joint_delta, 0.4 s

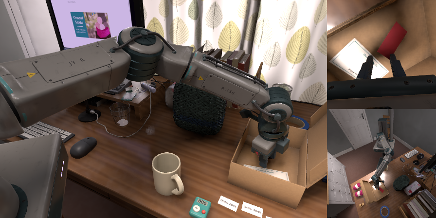R joints -37 86 -62 68 87 57 36, 739 111 35, 22 9 -97, 90 35 24, 36. Torso joints 590. Camera 308 -265 524, 22 83 -52, 96 -29 -4

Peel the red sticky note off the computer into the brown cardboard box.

R565550464305366646671508
